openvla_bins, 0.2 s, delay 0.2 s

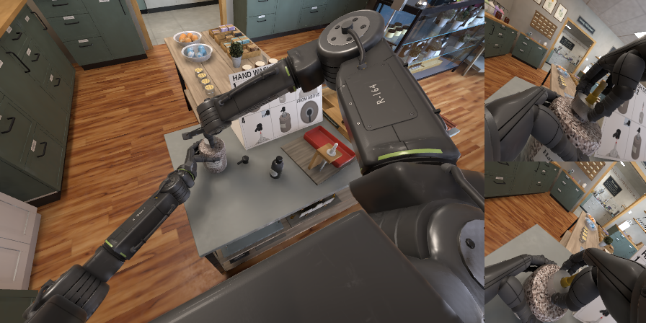R -111 -73 640, 1 60 80, -34 -75 56, 35, tips 12 15 104, 21 62 105, 5 63 105, -8 34 50, -18 34 45. L -117 -43 677, 77 -32 55, 60 65 -46, 81, tips 13 13 101, 18 -89 104, 3 -88 105, -11 -87 103, -23 -83 89. Base. Head -25 54. Camera 1482, 0 -59 -81

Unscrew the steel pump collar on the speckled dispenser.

128 128 128 127 99 87 62 127 127 128 128 128 128 128 129 128 128 128 127 128 129 128 128 128 128 128 128 128 237 128 128 128 128 128 128 128 128 128 128 128 128 128 128 128 128 128 128 128 128
